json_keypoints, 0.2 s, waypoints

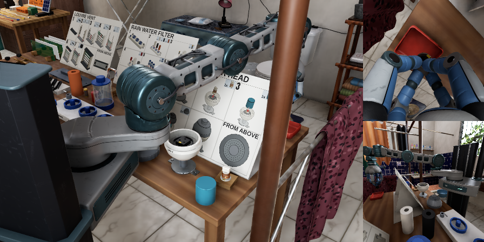R 573 -472 910, 0 0 -100, 48 88 0, 15, tips 0 -16 157, 10 0 155, 0 17 157, -12 0 156. Base. Camera -532 -463 1446, 82 28 -51, 31 -95 -2
{"arm": {"points": [573.4, -472.4, 1029.6, 564.9, -487.5, 909.6, 581.6, -457.2, 909.6], "thumb": [0.0, -16.2, 157.5], "index": [10.2, 0.0, 154.5], "middle": [0.0, 17.4, 157.2], "ring": [-12.1, 0.0, 155.9]}, "base": [0.0, 0.0, 0.000]}

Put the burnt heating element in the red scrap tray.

{"arm": {"points": [574.4, -476.2, 1025.5, 569.2, -485.6, 905.5, 579.1, -467.8, 905.4], "thumb": [-1.0, 15.8, 136.4], "index": [-17.9, -2.0, 133.5], "middle": [-2.0, -26.6, 120.2], "ring": [22.9, -2.0, 127.9]}, "base": [0.7, 0.0, 0.001]}
